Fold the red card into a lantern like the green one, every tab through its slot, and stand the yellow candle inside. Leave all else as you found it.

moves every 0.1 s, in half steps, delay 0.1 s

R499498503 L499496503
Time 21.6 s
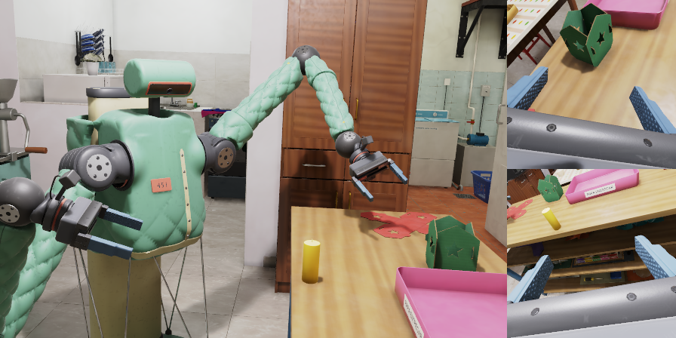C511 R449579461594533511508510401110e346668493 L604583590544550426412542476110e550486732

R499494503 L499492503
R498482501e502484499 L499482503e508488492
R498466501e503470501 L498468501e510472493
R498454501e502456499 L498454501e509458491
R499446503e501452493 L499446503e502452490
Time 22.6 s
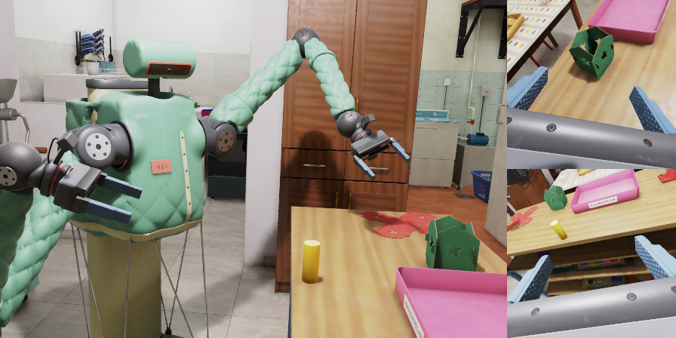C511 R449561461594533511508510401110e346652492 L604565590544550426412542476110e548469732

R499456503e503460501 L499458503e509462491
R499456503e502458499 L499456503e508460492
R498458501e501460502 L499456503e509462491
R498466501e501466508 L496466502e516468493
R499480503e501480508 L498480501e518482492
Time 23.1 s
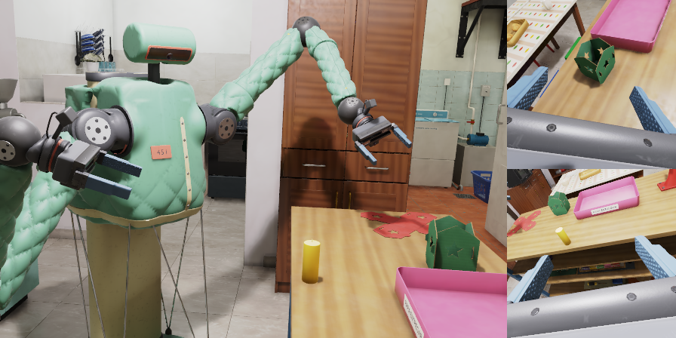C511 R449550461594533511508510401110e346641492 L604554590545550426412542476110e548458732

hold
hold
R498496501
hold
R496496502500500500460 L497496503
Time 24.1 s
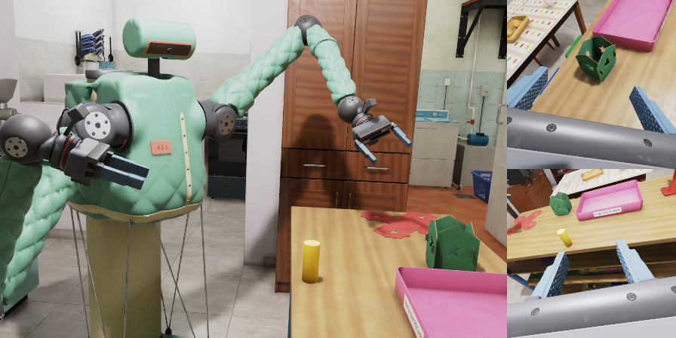C511 R454550466594532512510506401053e347639494 L605555592545551427412540473110e550457734

R577512571480490494500e549520507 L503532540500490509500
R581512574479490492500e552520508 L502532543500490509500
R582516571477490493500e552520508 L502532543500488509500
R580516572477492493500e554520509 L502532543500488509500
R576514569480492494500e554516509 L501530541500488509500
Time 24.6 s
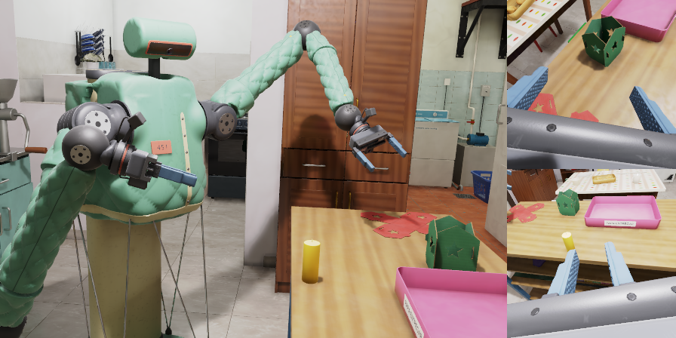C511 R476555484595530514519486403036e359644496 L606564603548554431412533464110e549461739

R579514570480490494500e560516506 L501530541500488509500
R579514570479490492500e561516508 L501530541501488508500
R576514569479490492500e562516512 L501530541501490508500
R576514567482492493500e563514514 L500526539500490509500
R577514571480492494500e567514514 L501528541500488509500
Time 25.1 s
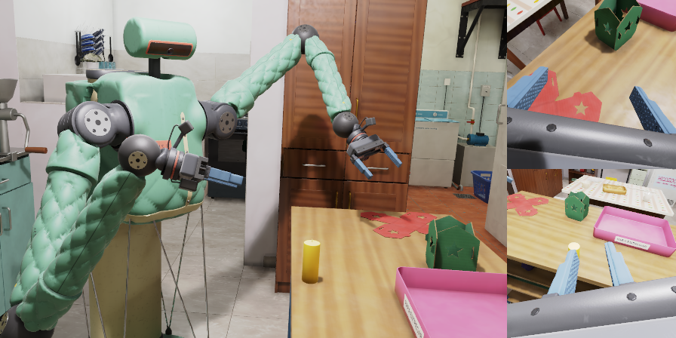C511 R498559502595527516525466409036e374648498 L607573614550558436414525455110e548465745

R577514571480490494500e570512515 L503528542500488509500
R576514569480490494500 L506528543500490509500
R579514570479490492500 L506526543501490508500
R577512571479490492500 L506526543501488508500
R577512571480490494500e574506520 L507526541499488507500
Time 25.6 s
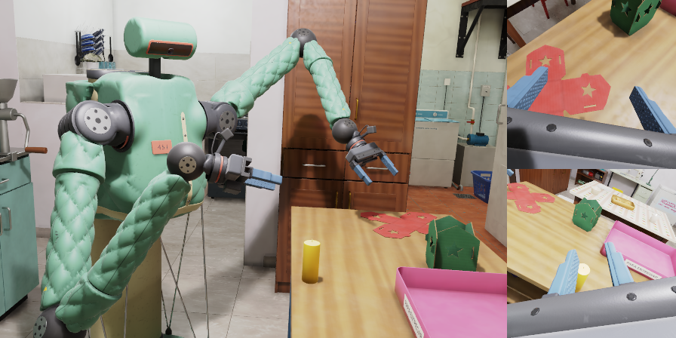C511 R520564521595524520530448420036e392651502 L609582625552562441417518447110e547468750

R577512571480492494500e576506523 L510526542499488507500
R577510571480492494500e571502523 L511526543500488509500
R576510569479490492500e569498522 L512524541501488508500
R576510569479490492500 L511526539501490508500
R577512571480490494500 L513528540500490509500
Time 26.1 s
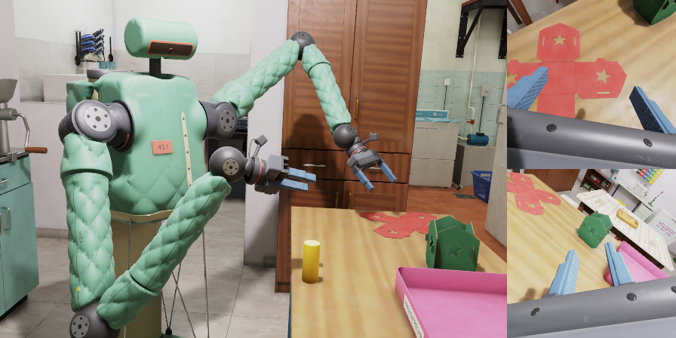C511 R542567540595522523532431435036e410652507 L613590636553566447423512438110e545470753

R575510570480492494500 L515526539500488509500
R575510572480492494500 L513528538500488509500
R578508573479490492500e570488526 L512530536500488509500
R576510569480490494500 L511532535500488509500
R577510571480490494500 L511534535501488508500
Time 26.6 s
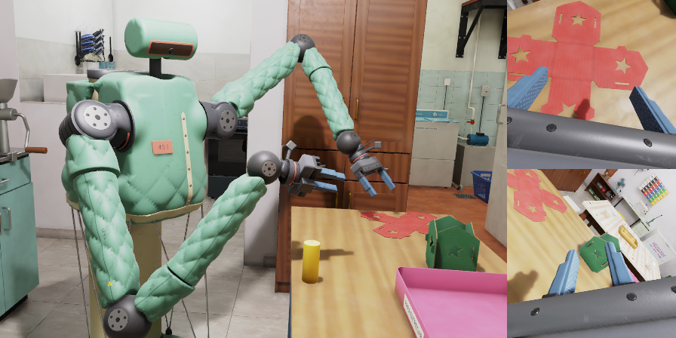C511 R563571559594522527532418452036e428649512 L617598646552570452429505430110e546472755

R575510570482492493500 L509534531501490508500
R567508562482492493500 L506532528501490506500
R553506551484492494500 L503526523500492504500
R534502533489496496500 L500516515500494504500
R516500517495498498500 L499506507
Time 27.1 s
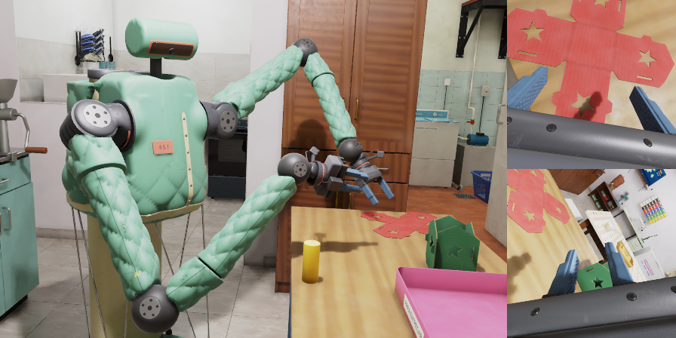C511 R582574576593521530531410469036e444644517 L620608654552574456435500424110e548476755

L496500502
hold
hold
hold
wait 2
R496494500 L496492500
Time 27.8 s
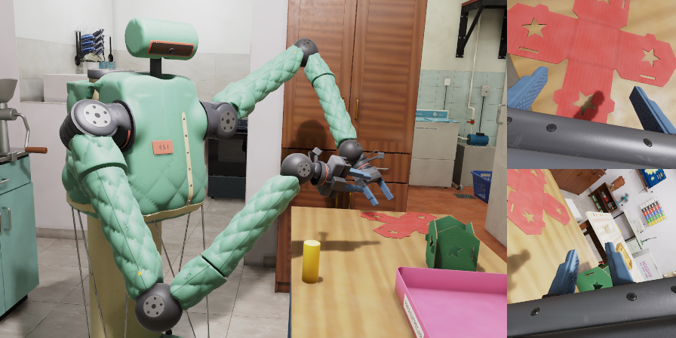C511 R583574577593521530531410470036e446643517 L620609654551574457436500423110e549477755

Re505502507 L494492501
hold
R497496499
R497496499
L498498501
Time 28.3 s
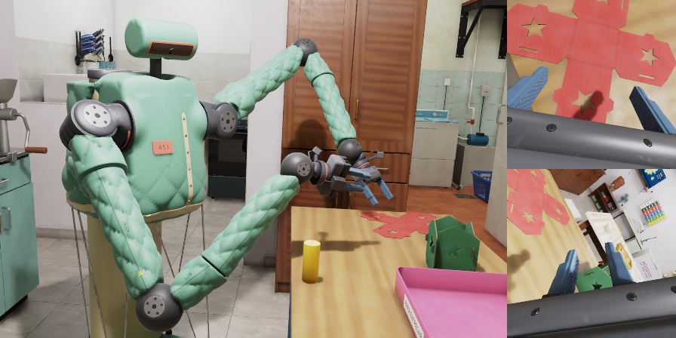C511 R583574577593521530531410470036e446643518 L619608654551574457436500424110e548476755

L501508497
L502520495
L508536492e536556506
L511548491
L509546491
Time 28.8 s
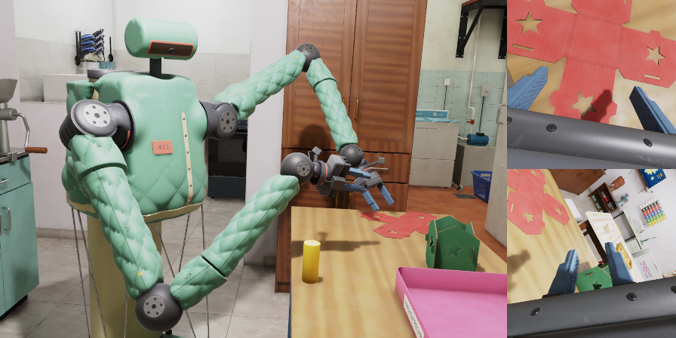C511 R583574577593521530531410470036e446643518 L621614653551574457436500424110e551482756

L502536495
L500518496
L497510499
L498506501
L498506501
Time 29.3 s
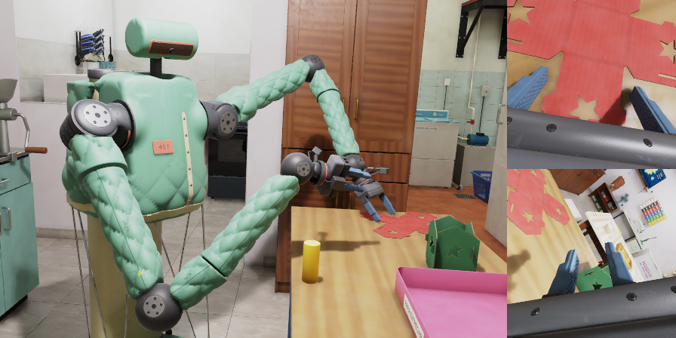C511 R583574577593521530531410470036e446643518 L622622652551574457435500424110e556492758

hold
hold
L498506501501500502473
hold
hold
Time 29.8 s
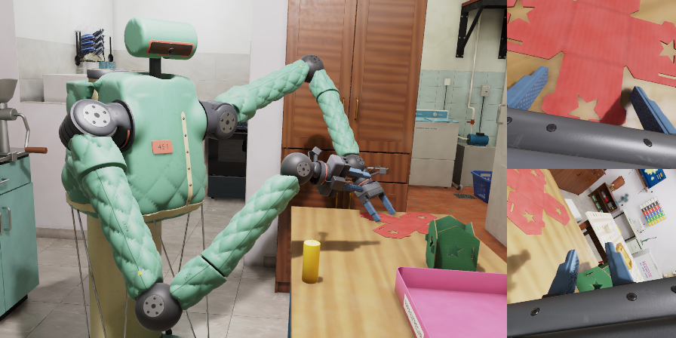C511 R583574577593521530531410470036e446643518 L622622652551574457435500424110e557493758

hold
hold
hold
R499502503497498499500 L497498497501500502500
R500512509495496498500 L497486497504500505500
R499520513489496496500 L489474496506492508500
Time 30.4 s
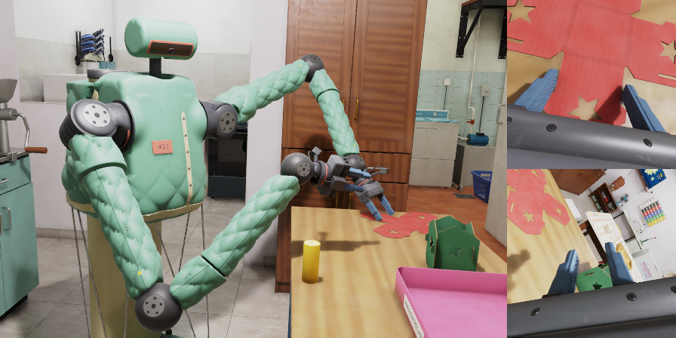C511 R583574577593521531531409471036e446643518 L623622652551574457435500424086e557492757

R497528519486494493500 L474464490507480510500
R496528519486492493500 L460466485506472508500
R494524516489494496500 L459474481505466507500
R496520515490496498500 L463482477504462505500
R499518513490496498500 L469484470502462505500
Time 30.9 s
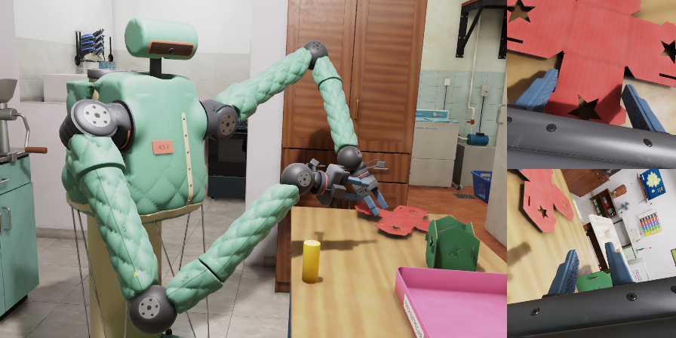C511 R583582581592521533528406482036e443644515 L616616649552580471451500413086e558479747

R500516511492496497500 L473484464502462505500
R498516510492496497500 L476484460501462506500e542528462
R495516509492496497500 L479486457500462504500e547526453
R496514511492496497500 L485486456500462504500e548516440
R498514510492496497500 L490484454500462504500
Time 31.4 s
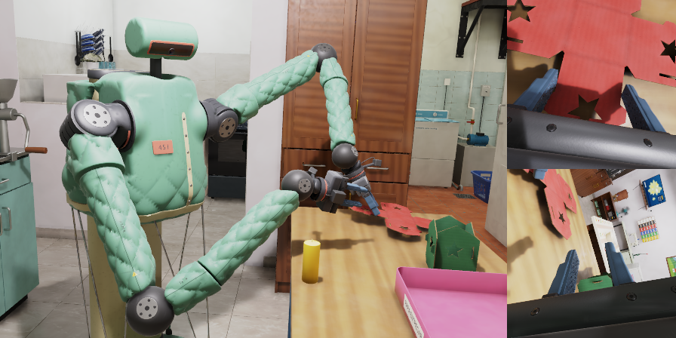C511 R584587584591521534526404491036e441643513 L610613639555583492485500401086e567482737

R498516510492496497500 L492486453500462504500
R499516512492496497500 L496486451500462504500
R499516512492496497500 L498486451500460504500
R500514511492496497500 L498488451499462503500
R500514511492496497500 L500488452497462503500
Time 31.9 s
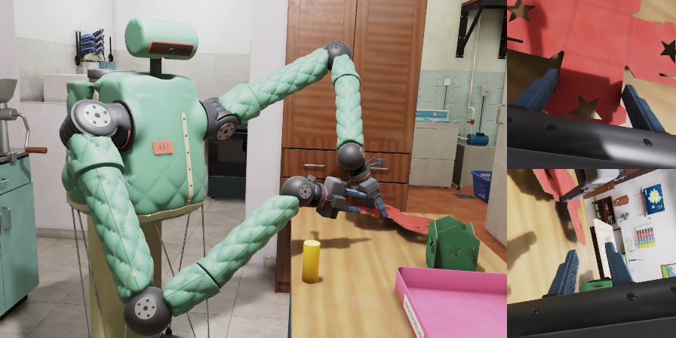C511 R584592587591522536524403499036e440643512 L609610626550586512522500402086e576480716

R501514513492496497500 L502488455497462503500
R504514514492496497500 L503488457497462503500
R506514515490496498500 L504488459499464503500
R509518516489494496500 L503488463499464503500
R510518517489494496500 L503488472499472503500
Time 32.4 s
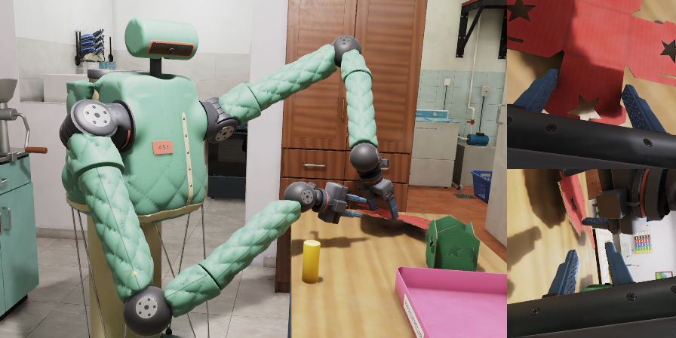C511 R586597590590522537521403508036e441642511 L610607614541587526554500416086e581477696

R511516515489496496500 L502490484498482501500
R508508512492496497500 L498494495498492501500
L497496499498496501500
hold
hold
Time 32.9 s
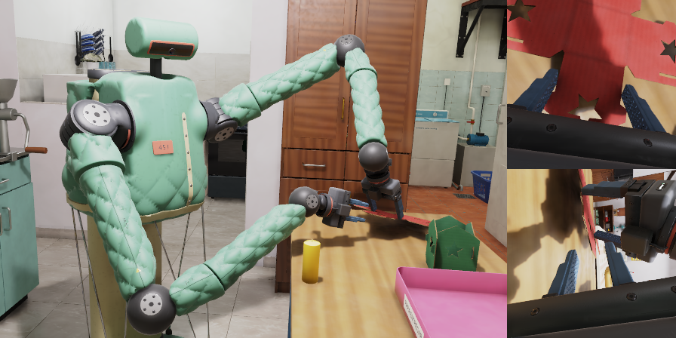C511 R589601594589523539518403516036e443640510 L611606610535588531567500426086e582477690

R497498499
R503498503
R512500508
R525504513
R539508518
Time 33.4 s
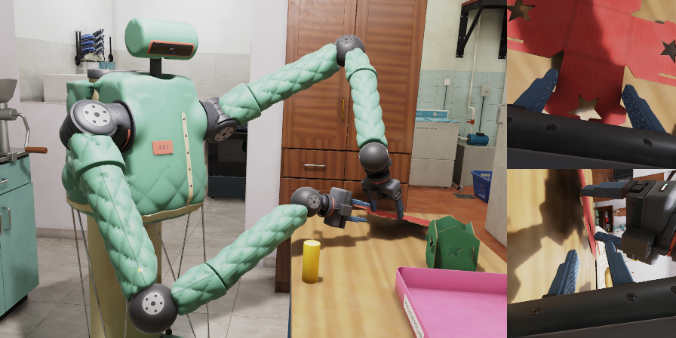C511 R591601595589523539518403516036e444640511 L611606610535588531567500426086e582477690

R545508522
R545508522
R532506514
R517502510499502498500
R507500506
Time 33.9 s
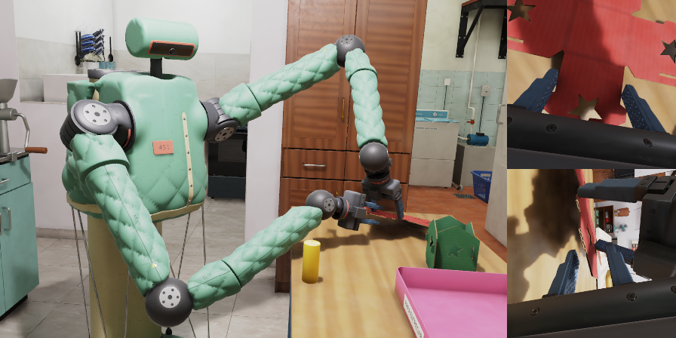C511 R602604599589523539518403516036e452638516 L611606610535588531567500426086e582477690

hold
hold
R497496499500500500464
hold
hold
hold
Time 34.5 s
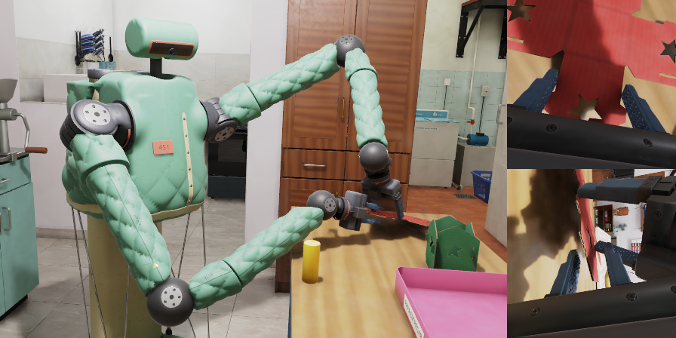C511 R602604600589522539518403516021e453639518 L611606610535588531567500426086e582477690

hold
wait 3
L497496499500500500524
hold
hold
hold
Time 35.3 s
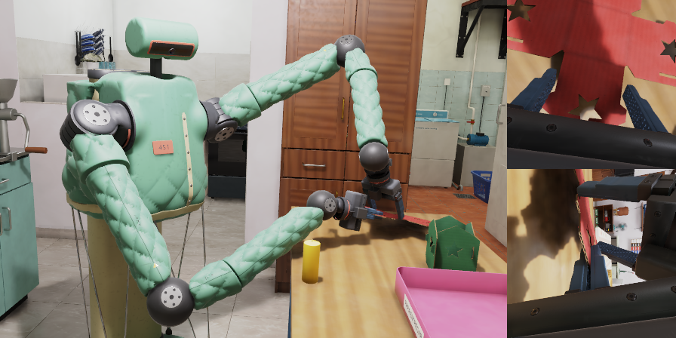C511 R602605600589522539518403516001e453639518 L611606610535588531567500426101e582477690

hold
hold
L496494502501502497473
L496488500501508497500
L493480499498516496500
L491470504498524495500
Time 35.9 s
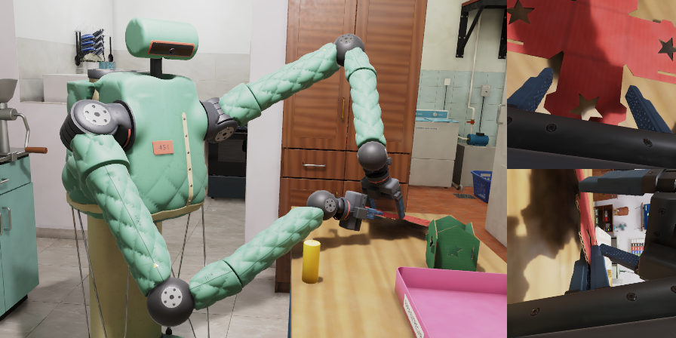C511 R602605600589522539518403516001e453639518 L610605610537588530564500423087e581476690

R496498500498500501500 L491464510497532493500
R495502498497498503500 L495464518496536491500
R495502493492498508500 L497468523496538491500
R497500488488498512500 L499472527497538493500e485516579
R496498486484496518500 L498474529497538493460e483524584
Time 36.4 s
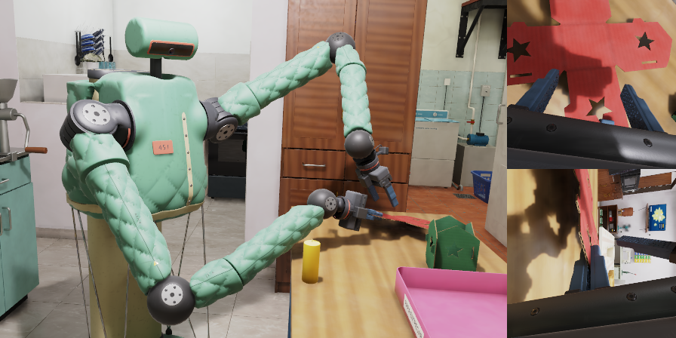C511 R602605599588528539521404520001e454637516 L609597614550586513536493407083e576473706

R495496483481496522500 L497478532496538491460e480530588
R495496483477494523500 L495482533496538491460e477534587
R496496482477494523500 L491486535497538493460e474538590
R498496481477494523500 L489490535497538493460e471544592
R499498483476494524500 L487494534496538491460
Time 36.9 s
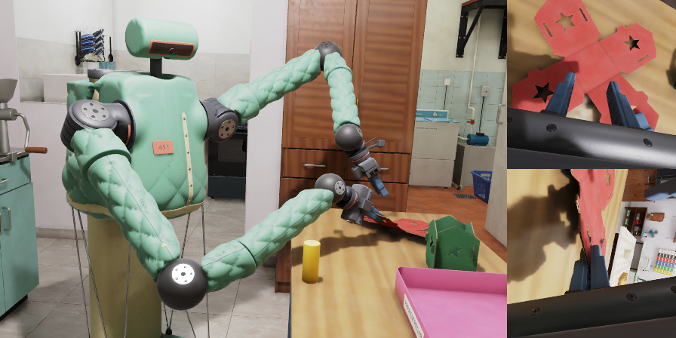C511 R602606594579551535538416538001e462620505 L609593623556582491501488401040e569480732

R500496485476494524500 L484498533496536491472
R501498487476494524500e544438496 L481502530498538490500
R501496487475494522500 L478504529498538490500
R500496489477494521500 L475508528497538493500
R501490488477494521500 L475510527497538493500
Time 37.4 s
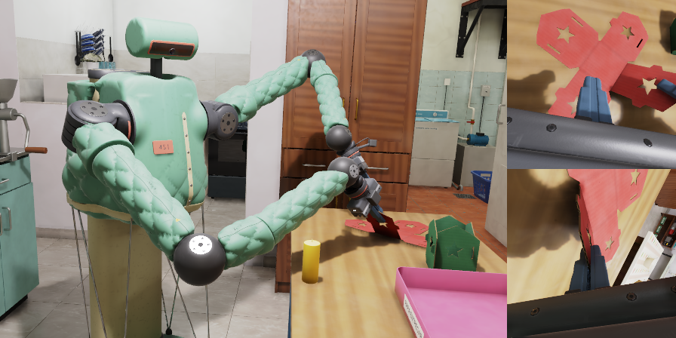C511 R602605590564572525551435557001e472603500 L605594631556577468466486407000e557487754

R502486490475494522500 L473514523496538491500
R505486491476494524500 L472516521496536491500
R508486492478492525500 L471518519497536493500
R510486487480492529500 L469520518497538493500
R511488486481492530500 L467522515497538493500
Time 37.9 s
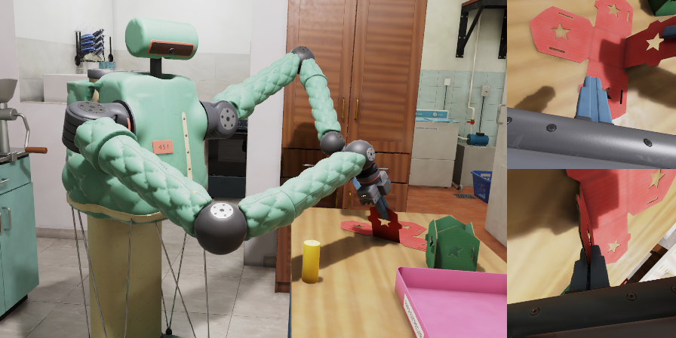C511 R604602588545588512558460572001e484585502 L598599637547571448435487425000e546484763

R512488488481492532500e552448549 L465522511497538493500
R513490490483492531500 L466524508497538493500
R515494494484492529500 L466524506496538491500
R515494494484492529500 L465524505497538493500
R511496495487494525500 L463526501497538493500
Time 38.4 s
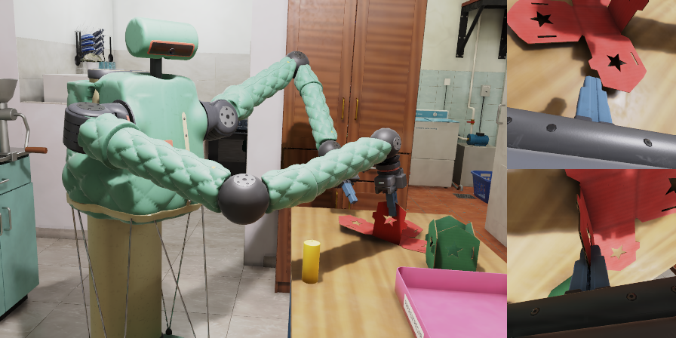C511 R609600586519598501559488580001e496570512 L589607639530566431412491453000e542489769

R507498495493496518500 L464526498497538493500
R502498495497498512500 L464528494496538491500
R500500496 L465526491496538491500
L470524481497536493500
R497500499498500501500 L477524469498532495500
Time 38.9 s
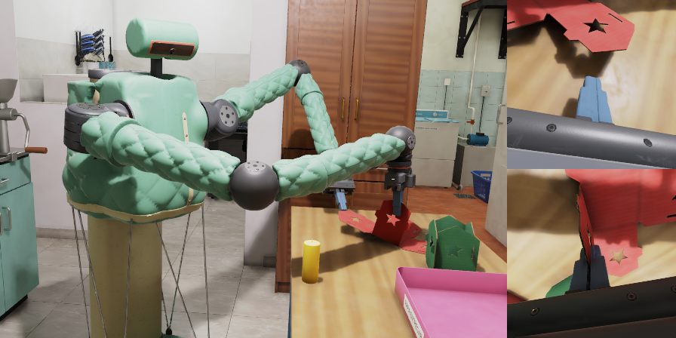C511 R611599585506600497557499582001e501564520 L581615638509562422401498487000e543497772

L486520454498522496500
L493514444
L497510440
L497508444
L497506449
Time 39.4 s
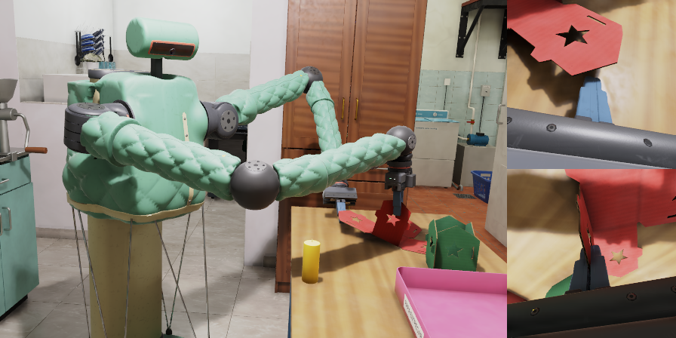C511 R611599585505600496556500583001e501564520 L579620625500561421400499500000e556504764

R493502503495500493500 L503478462e527504473
R486504508491500484500 L512438477e502466484
R478506514485500476500 L522416481
R472510517481500471500 L531420477
R478510514486500478500 L543432470
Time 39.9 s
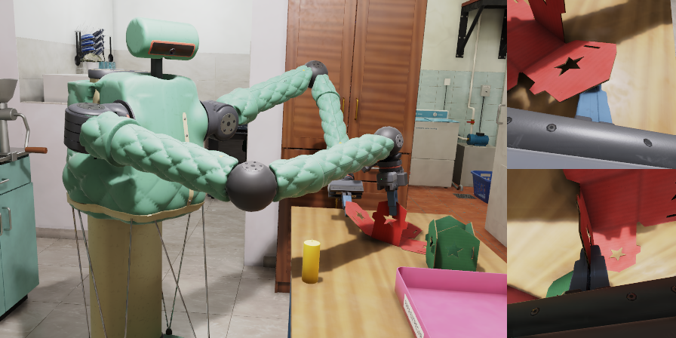C511 R608600587518598488556500583001e500564516 L582609616500561421400500500000e560498757

R491506509493500490500 L550446465
R497504503 L549460467
L537474475
L525484482499500498500
R496504502 L520488485
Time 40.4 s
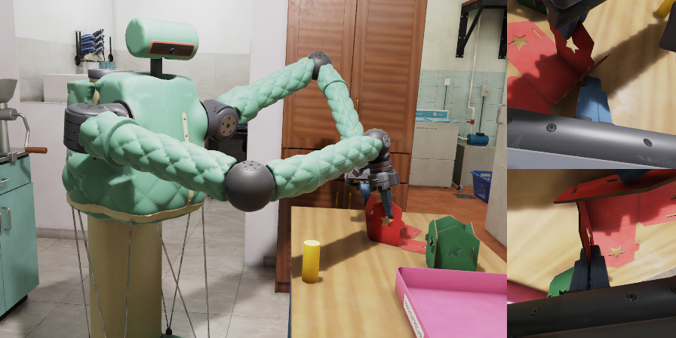C511 R606601588524595482556501583001e498563514 L594598608500562421400500500000e562489749

L516490486
L515492489
L512494492
L507496495
hold
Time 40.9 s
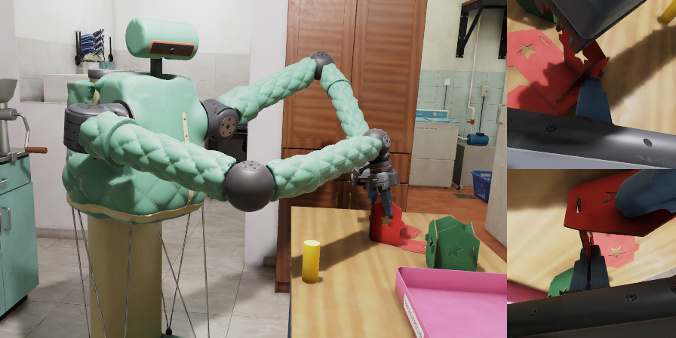C511 R606601588524595482557501582001e498563514 L598597605500561421400500500000e564489746

hold
L493496510500502500500
R495502502 L487496525502506499500
R490490502501494497500 L488494556504514498500
R482474504501488497500e496502495 L493490582505520498500e465502544
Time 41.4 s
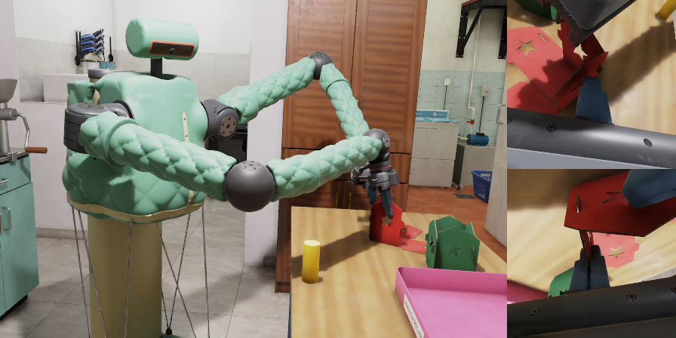C511 R606601588525595483556501583001e498563514 L597597609497562422400500504000e563489748

R467454504499478498500e490494483 L506490592505522498500e466502541
R454446505500468500500 L522492589505522498500e476506530
R451448502500464500500 L539502577505522498500e496518515
R451456504500464500500 L554512562506520499500
R452472506500462500500 L565524537506520499500
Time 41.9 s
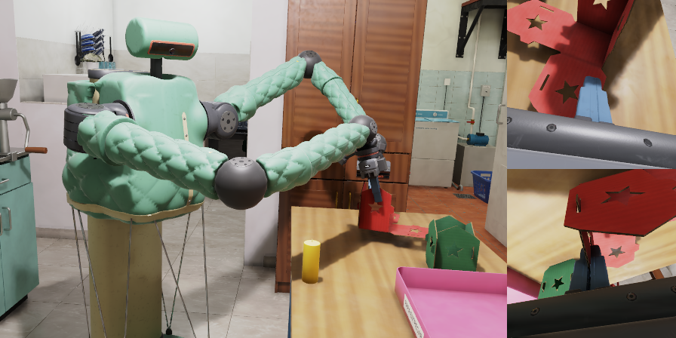C511 R596590589529595489534500594001e494560506 L604596630484566426403502523000e554488758

R451484508500462500500 L567532514506520499500
R459494507500470500500 L554532494504516498500e556578479
R466496506503478501500 L538526481504512498500e548570481
R469496505503482501500 L528522479504512498500
R473494503500482500500 L524520476504512498500
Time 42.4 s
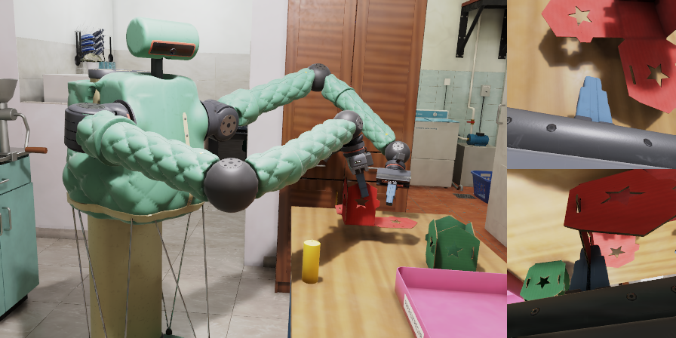C511 R586587591531595498507500600001e488559498 L619605631473569433407500538000e563501755

R480496504500486500500 L519520470502510499500
R486498504500490500500 L516522467501510497500e545540458
R490498502500494500500 L511522467501510497500e544526450
R490496502500496500500 L508522464504510498500e545510439
L492522451504512498500e549502423
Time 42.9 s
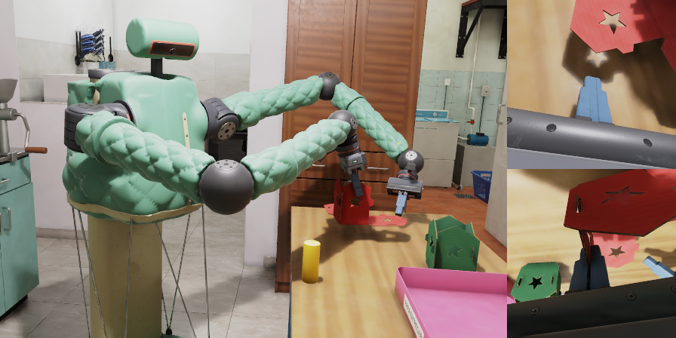C511 R582587592531595501496500600001e486559496 L624612623467571437412500547000e573509746

L479524442502510499500e546494421
L468518438e537494431
L463512442
L464508448
L470500457
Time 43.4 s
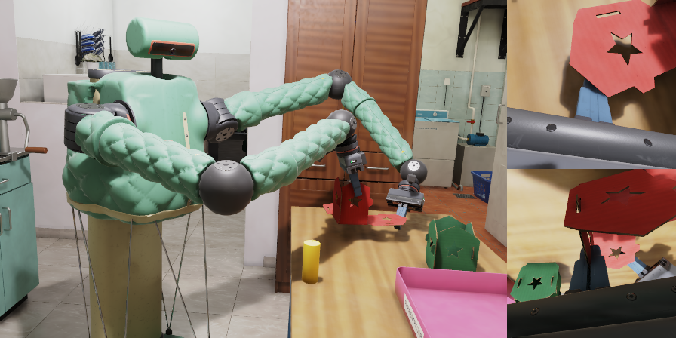C511 R582587591531595501496500600001e486559496 L618618607464571440414500552000e581507731

R497496499500498500500 L489474474
L503450492
L506434499
R496498502 L496426502
L483416501
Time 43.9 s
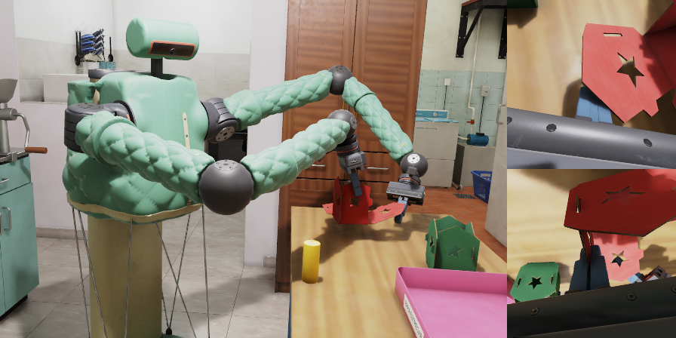C511 R582587591531595501495500600001e486559496 L617609603464571440414500552000e581503729

L469410499e480460509
L452414500
L440422498
L436440498
L440458498
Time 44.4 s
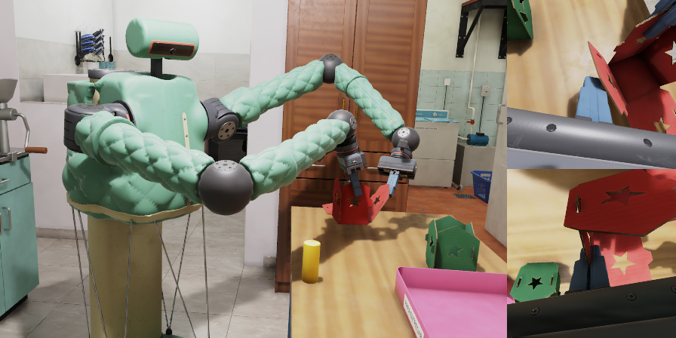C511 R582587591531595501495500600001e486559496 L606588602464571440414500551000e573492736

L451474498
L464484498
L471490498
L473492499
L476492500
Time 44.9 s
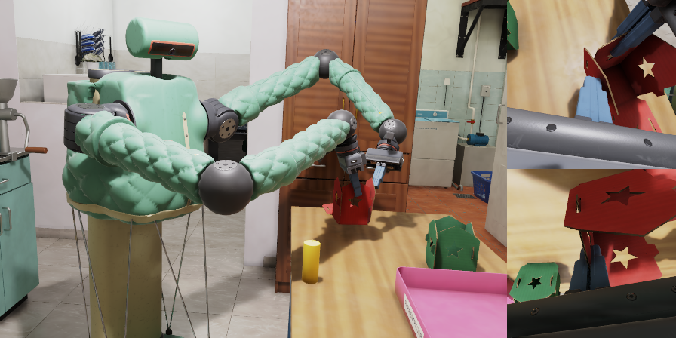C511 R582587591530595501495500600001e486559496 L596583602464572440414500552000e569487739

L480494500
L485496500
L489496500
hold
hold
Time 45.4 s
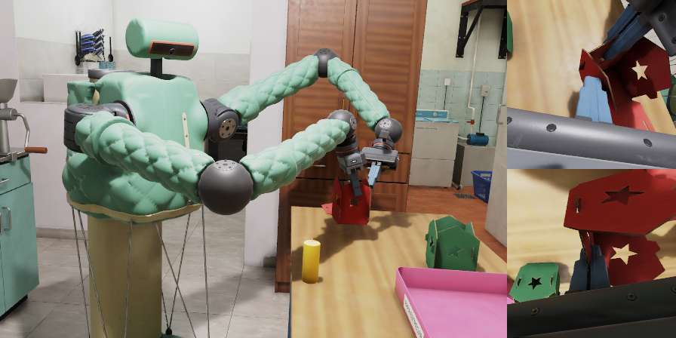C511 R582587592530595501495500600001e486559496 L593583602464572440414500551000e568487740

L509498505500498500500
R500496500500502500500 L525500513500494500500e508508494
R500498496500508500500 L550502533500488500500
R502498490500516500500 L565504552500484500500
R508498483499526498500 L565510567500482500500
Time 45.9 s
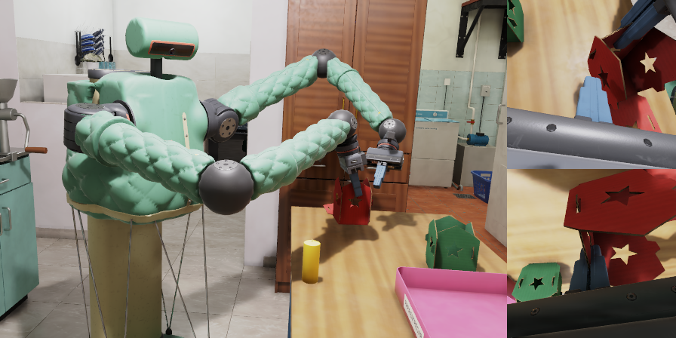C511 R582587591530595500499500600001e486559496 L600584606468571438411500546000e567487742

R512498477499534498500e508510512 L556516572502482499500e488522532
R513500475500538500500 L542524571502482499500e487520530
R512500473500538500500 L533530569502482499500e487522530
R511498475500540500500 L526540569502482499500e489526529
R513496479500538500500 L520548565501484497500e493526523
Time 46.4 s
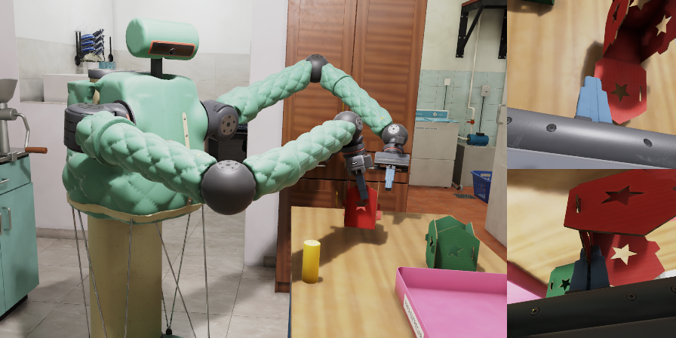C511 R586588585529595490530500595001e487560497 L614590625478572434405500531000e560492753

R513496481500538500500 L515562563499482498500e496532521
R512496484499534498500 L506570554500482500500
R507496486499524498500 L498578536502482499500
R503496492500514500500 L494578511502482499500
L491560475502486499500
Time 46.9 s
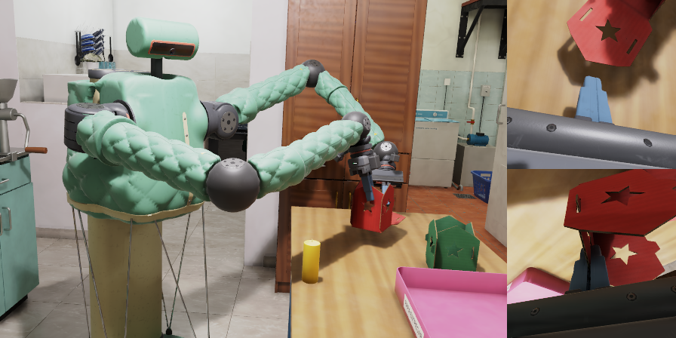C511 R589588580525595482556500583001e489559500 L617609638490572431401500515000e557497759

R497498499 L489538446
L490518432500498500500
L491510434e548528455
L494498448
L496484462
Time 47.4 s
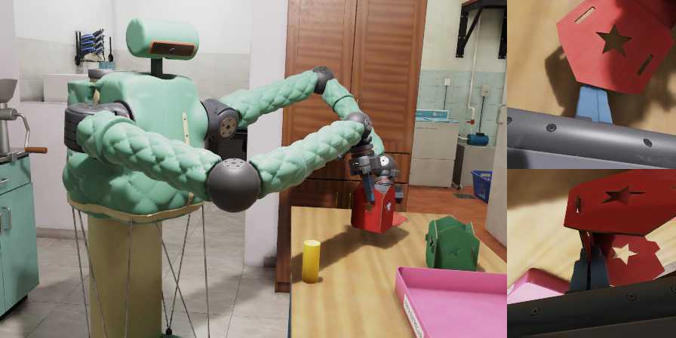C511 R590588580525595482558500582001e490559501 L615618623493572431400500510000e568503750

L500462485
L500440500
L496422502
L490412491
L479410477
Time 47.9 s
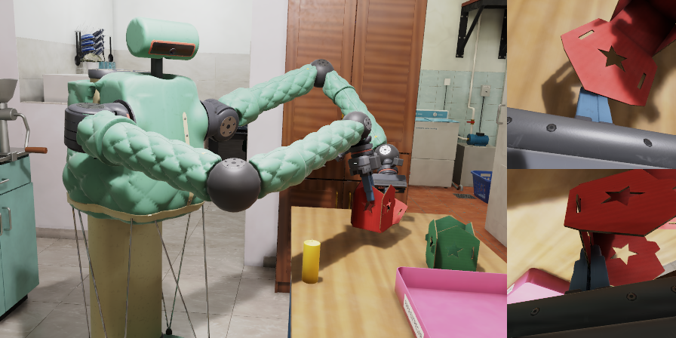C511 R590588580525595482558500582001e490559500 L616605621493572431400500509000e565497750

L470412463e492444473
L464424453
L460438445
L464458453
L471474465
